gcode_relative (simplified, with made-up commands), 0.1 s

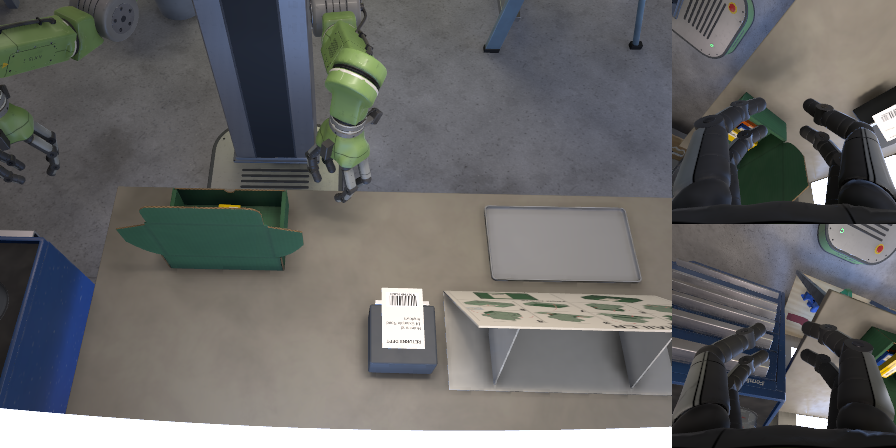R 435 -361 981, 13 4 -99, -34 94 0, 39, tips 18 -28 147, 18 28 146, -18 28 147, -18 -28 146. L 461 215 985, 12 -12 -98, 71 70 0, 40, tips 18 28 146, 18 -28 146, -18 -28 146, -18 28 147. Base. Camera 1014 228 1898, -45 -1 -89, -2 100 0

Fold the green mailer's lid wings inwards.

T1 G91 G1 X-0.3 Y-0.6 Z-0.1
T2 G91 G1 X-0.3 Y-0.6 Z0.3 A0.0 B0.0 C0.0 S40.6
